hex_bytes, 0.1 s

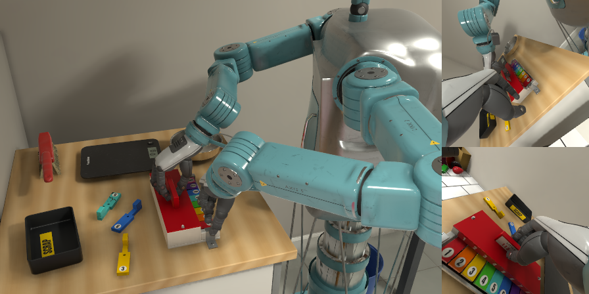R -108 579 810, -7 100 2, -95 -6 -31, 8, tips 14 35 124, 24 58 126, 6 57 126. L -17 530 644, -17 98 -5, 29 0 -96, 9, tips 15 -30 124, 15 -64 126, 7 -43 74. Base. Camera 641, 0 49 87, 100 0 0

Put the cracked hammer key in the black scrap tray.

8058057BF800800800FFF800800800800800800800800800800800800800800800E86800800800800800800800800800800800800
